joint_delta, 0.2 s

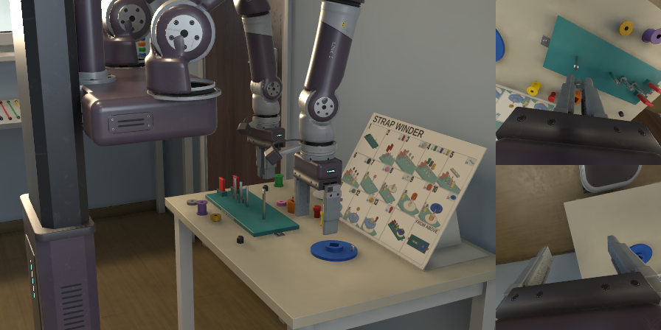R joints 17 40 32 120 -1 -11 -16, 295 -258 171, 0 0 -100, 0 100 0, 94. L joints 1 45 44 82 4 9 10, 413 191 123, 0 -1 -100, -25 97 -1, 17. Torso joints 838. Base. Camera -325 -1292 629, 40 87 -28, 91 -42 0

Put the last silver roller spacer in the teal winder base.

R499500500500503500498500 L597496498507465502439483
